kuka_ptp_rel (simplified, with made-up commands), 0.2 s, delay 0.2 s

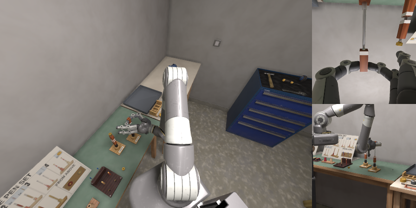R joints 30 58 5 134 -28 -112 -65, 555 48 1131, 79 62 1, -62 79 3, 15, tips 0 -21 157, 30 98 175, 0 17 159, -30 99 175. Torso joints 964. Base. Camera 10 118 1834, 60 -33 -73, -48 -88 0

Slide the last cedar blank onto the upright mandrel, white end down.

PTP_REL {A1 0.02, A2 0.26, A3 -0.02, A4 -0.11, A5 -0.01, A6 -0.09, A7 -0.09}
GRIP(0.4)
